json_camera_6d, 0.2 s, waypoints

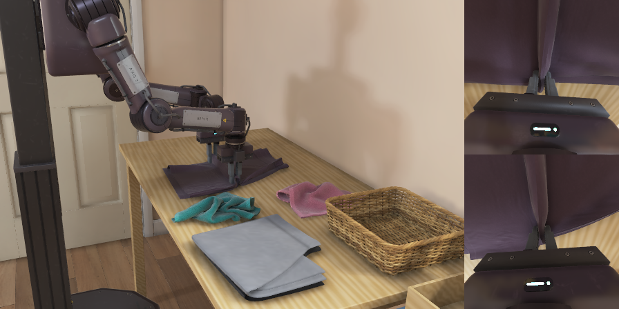R 9 83 1616, -1 95 33, 92 -12 36, 12. L -73 18 1802, -1 95 32, -92 12 -37, 12. Base. Camera 623, 1 -95 -33
{"right": {"position": [0.009, 0.083, 1.616], "rotation": [-0.384, -0.303, 0.872, 0.923, -0.121, 0.365], "gripper": 0.012}, "left": {"position": [-0.073, 0.018, 1.802], "rotation": [0.385, 0.304, -0.872, -0.923, 0.115, -0.367], "gripper": 0.012}, "base": [0.000, 0.000, 0.000]}

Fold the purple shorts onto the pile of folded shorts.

{"right": {"position": [0.009, 0.085, 1.616], "rotation": [-0.384, -0.303, 0.872, 0.923, -0.120, 0.365], "gripper": 0.007}, "left": {"position": [-0.074, 0.020, 1.804], "rotation": [0.385, 0.304, -0.871, -0.923, 0.114, -0.368], "gripper": 0.007}, "base": [0.000, 0.000, 0.000]}
